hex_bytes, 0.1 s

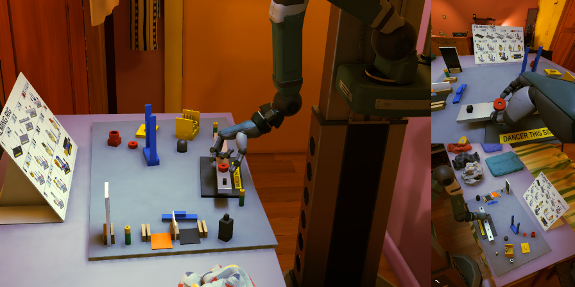R 49 799 1412, -26 78 -56, -91 0 42, 21, tips 15 22 125, 15 72 126, 7 44 73. Base. Camera 885, 2 46 89, 100 -4 0

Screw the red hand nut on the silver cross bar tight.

8008057FF8716F572FC6A8008008008008008008007F9810800800800
